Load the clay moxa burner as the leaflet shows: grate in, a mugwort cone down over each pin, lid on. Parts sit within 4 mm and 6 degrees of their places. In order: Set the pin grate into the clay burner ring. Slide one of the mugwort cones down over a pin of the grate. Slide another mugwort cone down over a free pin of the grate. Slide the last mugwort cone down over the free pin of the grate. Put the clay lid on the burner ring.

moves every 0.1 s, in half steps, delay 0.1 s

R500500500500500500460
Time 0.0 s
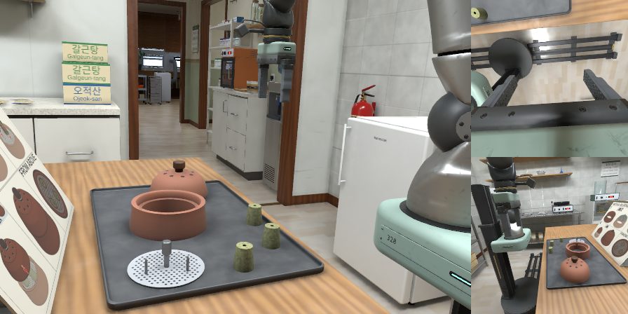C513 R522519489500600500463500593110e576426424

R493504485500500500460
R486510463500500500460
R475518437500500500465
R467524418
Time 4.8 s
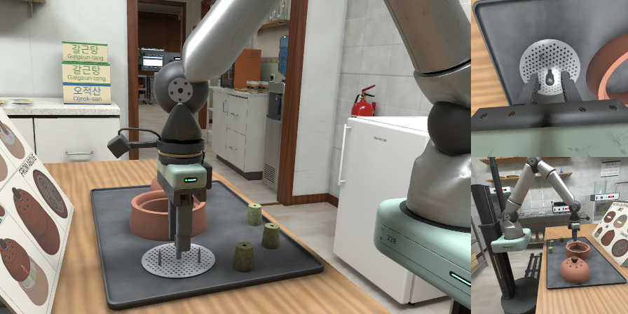C513 R482568389500600500461500592036e542442397

hold
hold
hold
hold
R500488500
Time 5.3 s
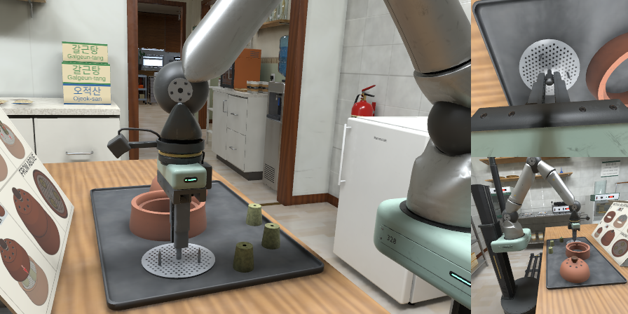C513 R482568389500600500461500592013e542442397

R500468500
R500450500
R500438500
R494442519500506500500
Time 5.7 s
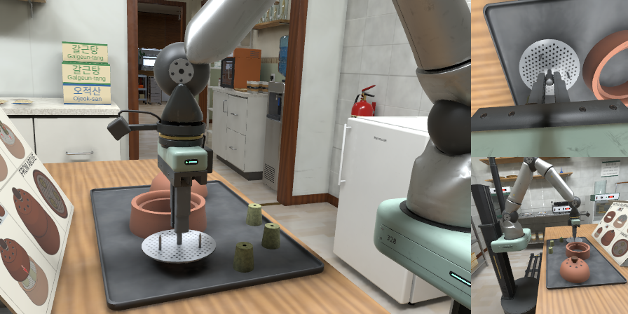C513 R482560389500600500461500592013e546439398

R486456547500514500500
R479472572500522500500
R474482587500526500500
R472492595500526500500
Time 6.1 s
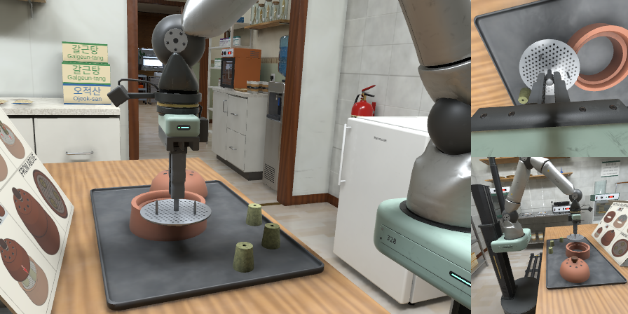C513 R479551401500600500473500596013e550436402

R472500595500526500500
R476502581500524500500
R481506563502518499500
R489506537502510499500
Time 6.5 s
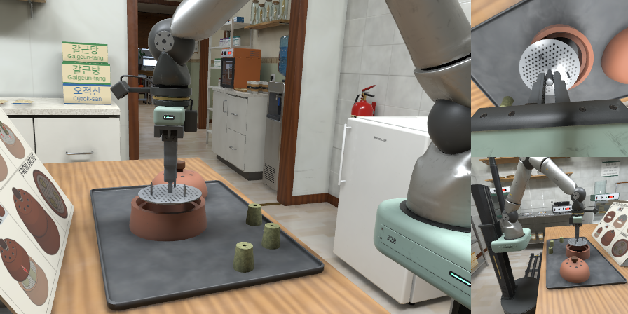C513 R473551420500600500491500600013e545438408

R496504514
R499500503
hold
hold
R502506499500502500500
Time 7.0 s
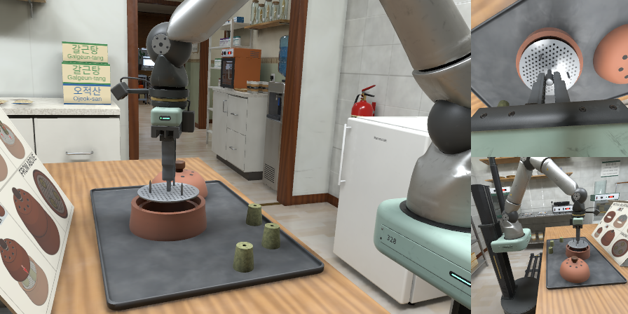C513 R472552423500600500494500600013e543440409

R502516499
R500524500
R500526500
R500524500
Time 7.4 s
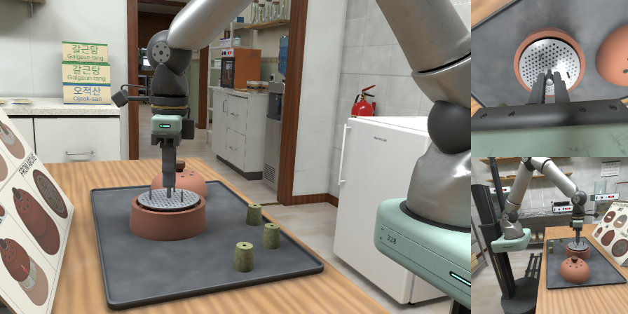C513 R472556423500600500495500600013e542441409

R499518498
R500510500
R500504500
hold
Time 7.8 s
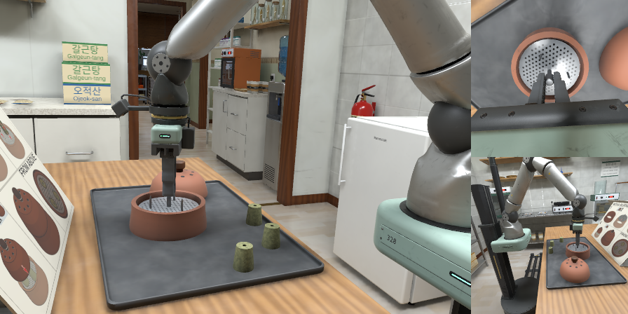C513 R472559423500600500495500600013e540442409

hold
R500502500500500500517
hold
hold
hold
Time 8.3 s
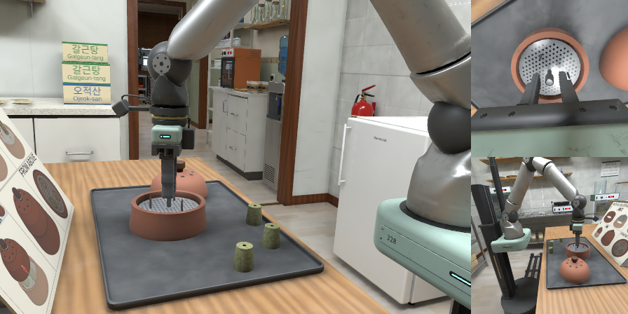C513 R472559423500600500495500600030e540442410

R500494500
R500472500
R508456498500500500522
R538464488
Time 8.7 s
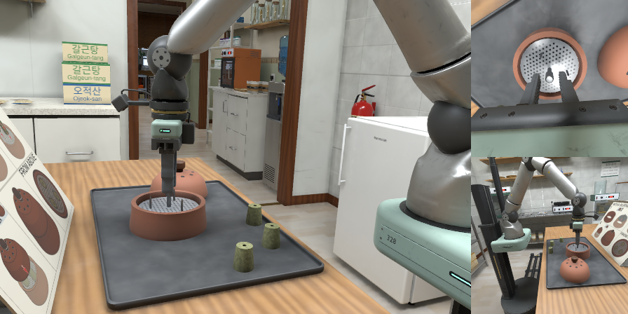C513 R472555423500600500495500600030e541441409

R568482476
R589494469
R598504466
R602510464
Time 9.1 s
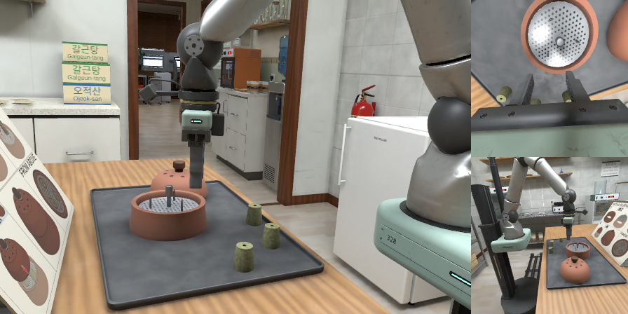C513 R488552418500600500495500600052e553434408

R602514464
R600518465
R593522468
R574526474
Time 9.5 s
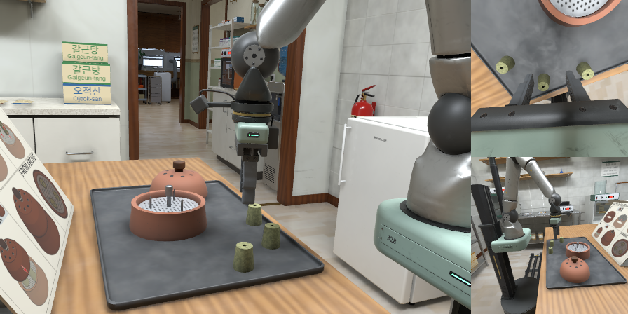C513 R510556410500600500495500600052e567428408

R549524484
R523514493
hold
R500500500
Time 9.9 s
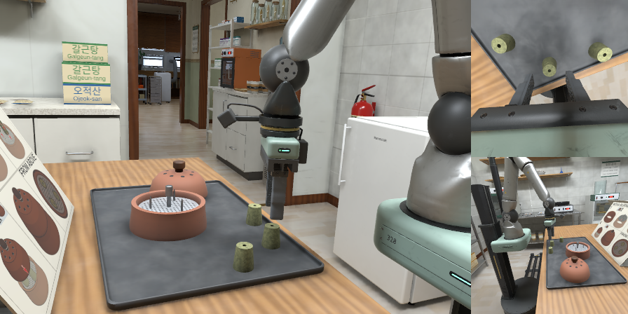C513 R519560407500600500495500600052e571427407

hold
R500504500
R497522499
R497538499
R499544498
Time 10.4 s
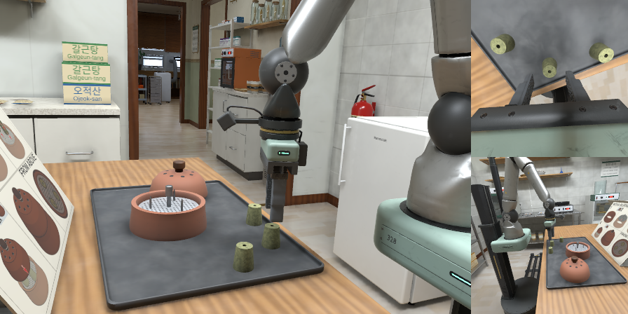C513 R519562407500600500495500600052e569428407

R500540500
R500530500
R500518500
hold
